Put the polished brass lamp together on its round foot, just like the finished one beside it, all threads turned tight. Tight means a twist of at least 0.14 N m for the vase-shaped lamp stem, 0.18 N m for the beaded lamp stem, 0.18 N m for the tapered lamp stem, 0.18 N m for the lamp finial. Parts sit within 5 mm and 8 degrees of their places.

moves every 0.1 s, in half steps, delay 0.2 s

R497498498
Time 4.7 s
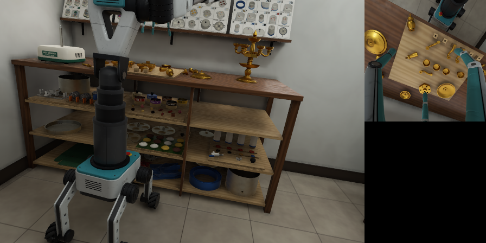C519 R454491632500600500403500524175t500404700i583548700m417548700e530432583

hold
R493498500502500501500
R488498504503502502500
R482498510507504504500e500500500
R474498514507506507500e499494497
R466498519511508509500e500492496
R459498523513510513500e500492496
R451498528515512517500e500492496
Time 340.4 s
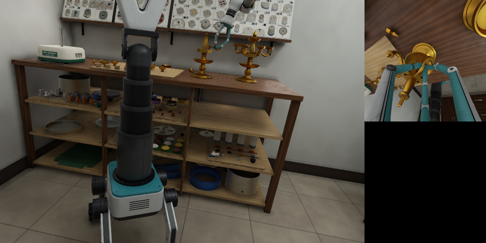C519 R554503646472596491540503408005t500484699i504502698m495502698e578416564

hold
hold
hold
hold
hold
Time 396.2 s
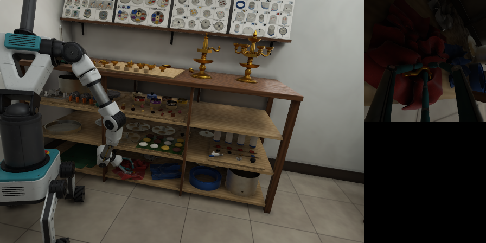C519 R425731621552566554585462464019t500484699i514507699m485509699e417608542

R502484482521464485500
R501484484520462487500
R508486488514460493500
R514492493507460497500
R521494497500460500500
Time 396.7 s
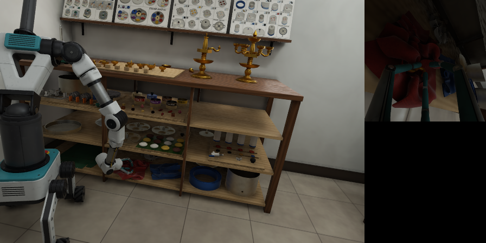C519 R425727619540553575589458482025t500481699i517509700m483510699e420606541

R523496498497458501500
R525496497494456501500
R525496497494456501500
R525496497494456501500
R525496497497456501500
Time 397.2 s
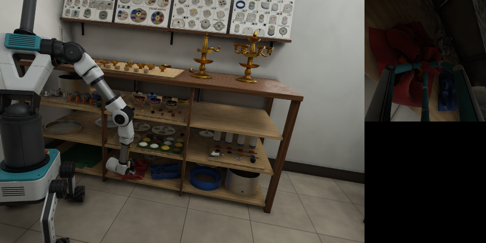C519 R428727619517555582590458509025t500481699i517509700m483510699e429600546

R524496499497458501500
R522496500496462500500
R514496500496470500500
R509496501496476500500
hold
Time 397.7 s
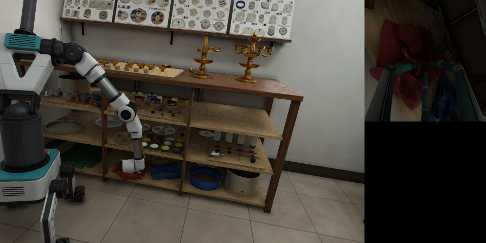C519 R431727619492557582583459537025t500481699i517509700m483510699e432596554

hold
R498496499500498500500
hold
hold
R498496499
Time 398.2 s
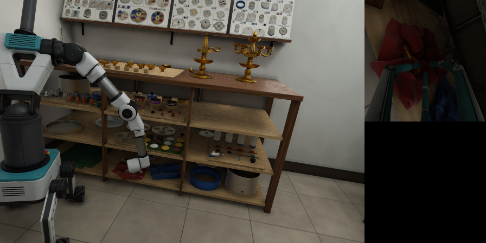C519 R431727619487558581581459542025t500481699i517509700m483510699e432596556

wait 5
R499494497
hold
hold
R500496500
hold
hold
R499498502497498501500
R498502503496496500500
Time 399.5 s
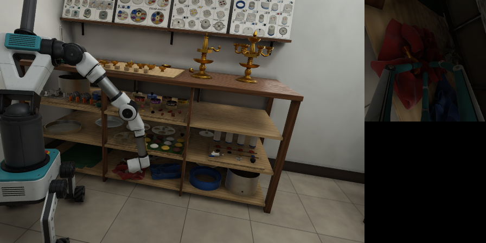C519 R431727619487558581581459542025t500481699i517509700m483510699e432596555

R500504504494496498500
R498506503492496497500
R497506505489498498500
R497506505489500498500
R498506503491500499500
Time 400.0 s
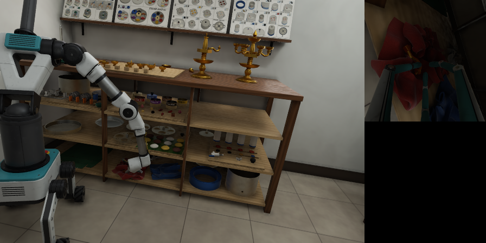C519 R431729619485562577579461546025t500481699i517509700m483510699e433595558

R499506502492500497500
R499506502492500497500
R499506502492500497500
R497506501
R498504499496500500500
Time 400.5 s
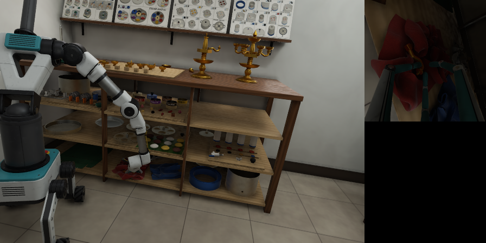C519 R431732620486567573579463549025t500481699i517509700m483510699e433594560

R498504499
R500502500
hold
R498500499
R498502499
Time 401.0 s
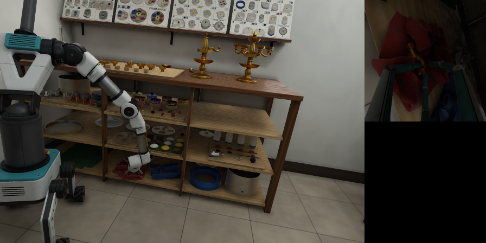C519 R431733620486568572579464550025t500482699i517509700m483510699e432594560

hold
R500496500
Rt500498501m499499501
Rt500497501
hold
